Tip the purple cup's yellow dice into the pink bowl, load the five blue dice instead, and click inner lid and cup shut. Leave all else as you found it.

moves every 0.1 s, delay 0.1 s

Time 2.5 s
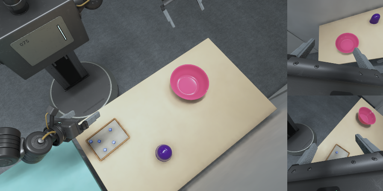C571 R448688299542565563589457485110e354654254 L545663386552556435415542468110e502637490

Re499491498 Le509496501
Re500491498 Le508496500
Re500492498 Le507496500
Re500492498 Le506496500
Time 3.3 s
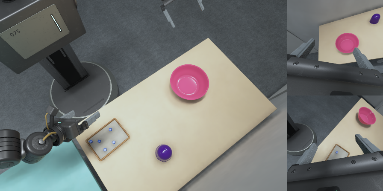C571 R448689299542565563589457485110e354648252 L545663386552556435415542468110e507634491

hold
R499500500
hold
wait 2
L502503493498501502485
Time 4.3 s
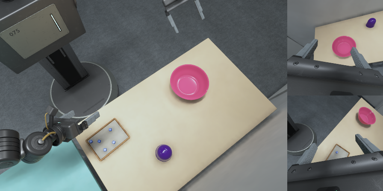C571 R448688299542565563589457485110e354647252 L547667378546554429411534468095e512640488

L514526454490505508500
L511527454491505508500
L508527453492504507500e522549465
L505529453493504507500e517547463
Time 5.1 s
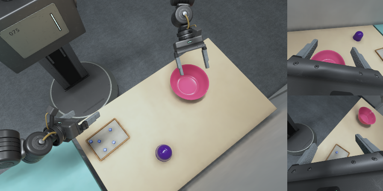C571 R448688299542565563589457485110e354647252 L553691340526544414403508475095e529678460

L483529456499504502500
L479529457500504502500
L477528457500504502500
L477528456499503501500
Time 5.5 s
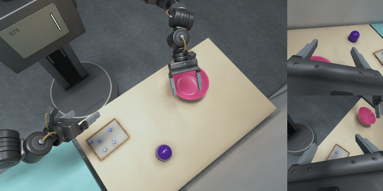C571 R448688299542565563589457485110e354647252 L546703322519544412402505481095e530692443

L477528457499503501500
L477529457500503501500
L478528458500503501500
L477529457500504501500
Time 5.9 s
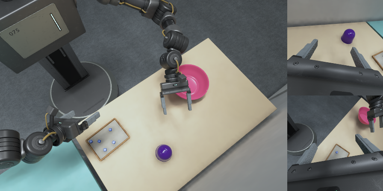C571 R448688299542565563589457485110e354647252 L537714304515544411401503485095e527703428

L478528457499504501500
L478527458499503502500
L479526461500503502500
L483520469
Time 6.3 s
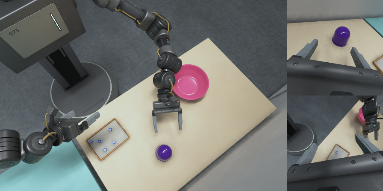C571 R448688299542565563589457485110e354647252 L526727285508544411400500491095e519712409

L489514479500502500500
L495507491
L499502498
hold
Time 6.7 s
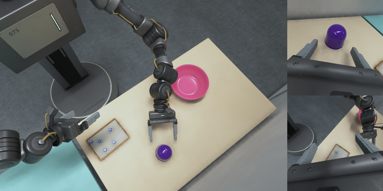C571 R448688299542565563589457485110e354647252 L524731279507544410400500493095e516714404

hold
hold
L500503494500500500493
L501507487
L501512478
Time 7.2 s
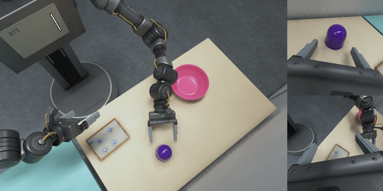C571 R448688299542565563589457485110e354647252 L524732278507544410400500493095e516714403

L502514473
L502512477
R500500500500500500478 L501508484
R502501501501503501500 L501506490
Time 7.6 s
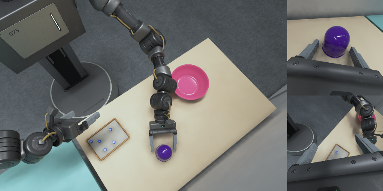C571 R448689299542565563589457485110e354647252 L524737268506544410400500493088e513714394

R505504502501506501500 L500505492
R509507503502511502500 L501503495
R512510504503515503500 L500501497500499500460
R514511505504517504500 L500500500500499500460
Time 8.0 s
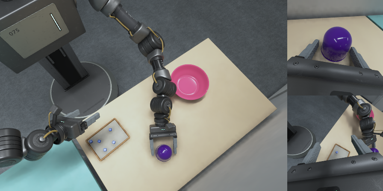C571 R451690300547565559588459474088e354649252 L524739266507544410400500493088e511713390

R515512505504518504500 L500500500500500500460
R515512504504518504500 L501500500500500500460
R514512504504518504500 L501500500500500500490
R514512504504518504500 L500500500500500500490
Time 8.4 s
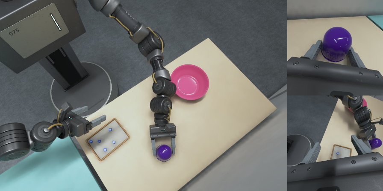C571 R457695302557565550581467451088e356654252 L524739266507544410400500492073e511714390

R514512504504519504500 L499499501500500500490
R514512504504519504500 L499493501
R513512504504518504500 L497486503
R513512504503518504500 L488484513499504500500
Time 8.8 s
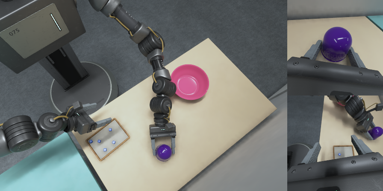C571 R462700303565566538567475430088e360658253 L524737266507544410400500492073e512713391

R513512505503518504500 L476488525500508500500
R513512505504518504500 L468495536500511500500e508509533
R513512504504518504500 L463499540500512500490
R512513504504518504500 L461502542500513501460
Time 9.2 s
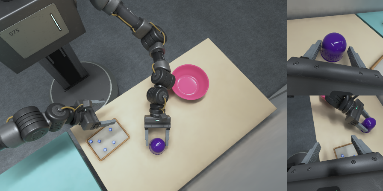C571 R468706305569568524548482414088e367660254 L514733277498544410400500503075e515714399

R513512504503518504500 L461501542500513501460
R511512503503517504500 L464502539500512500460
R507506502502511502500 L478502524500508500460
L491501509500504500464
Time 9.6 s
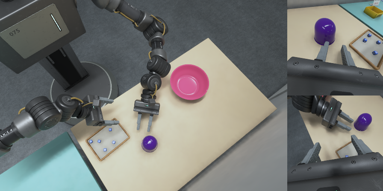C571 R473710306570571511527489404088e377661258 L500734293483544412402500519028e517717414

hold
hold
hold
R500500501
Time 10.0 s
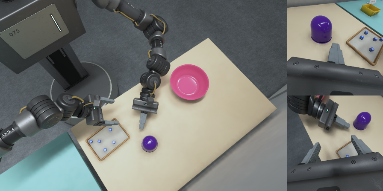C571 R473710306570571510525489404088e378661258 L499734293482544412402500521000e517717415

R503501498500501500500 L502499499500500500540
R508503492501503501500 L507498497500500500540
R517506483502506502500 L515496495500500500540
R528510473503509503500 L524495492500500500540
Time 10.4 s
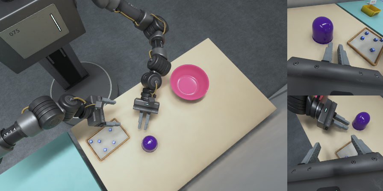C571 R475711304569571509523490403088e379661259 L501733293481544412402500521023e518716415

R537512466503512504500 L527494491500499500540
R540513463503514505500 L522495493500500500540
R540513462503514505500 L514497496500500500536
R540513463503514504500
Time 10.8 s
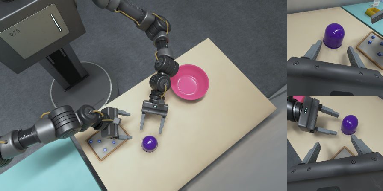C571 R489716291566575501506496400088e387662263 L510731289482544412402500521080e520712412

R535511467503512504500
R525508475502509503500
R515504485501506501500
R507501494500503500500 L499499500
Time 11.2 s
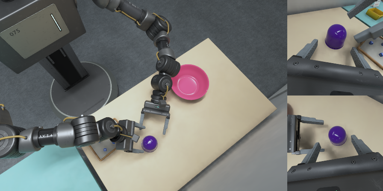C571 R502721278561579495492500400088e398663270 L511731289482544412402500520095e520712412

R502500498
hold
hold
R503505500500500500492 L499504494500500500493
R508510499 L497508487
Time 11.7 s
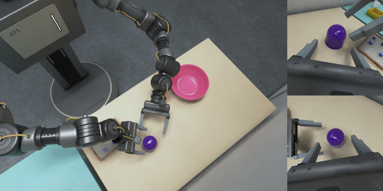C571 R503721278561579494490500400088e400663272 L511731289482544412402500520095e520712412

R514518499 L495512478
R516523498 L495514474
R513522499 L495513477
R508516499 L497510484
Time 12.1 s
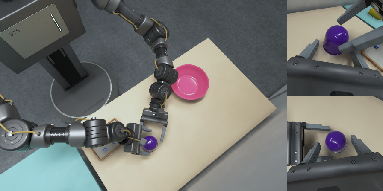C571 R508729277561579494490500400080e404666276 L509736280481544412402500521088e518713404

R504512500 L498506489
R502510500 L498505492
R501506500 L498503495
L499501498
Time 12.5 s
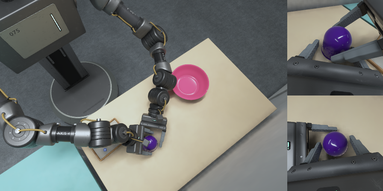C571 R510734277561579494490500400080e407669278 L508739276482544412402500520088e515714399

hold
R500500500500500500460 L500501499501500500460
R500500500500500500460 L500501499501500500460
R500500500500500500460 L500501499500500500460
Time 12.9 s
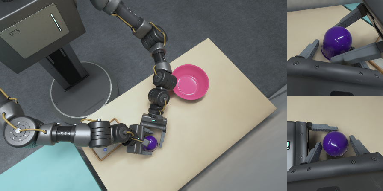C571 R510734277561579494490500400072e407670279 L509739276482544412402500520083e515714399

R500500500500500500460 L498501500500500500460
R500501500500500500490 L499501500500500500490
R500501500500500500490 L499501500500500500490
R500500500500500500490 L499501499500500500490
R500497500 L499502499
R500492499 L499503499
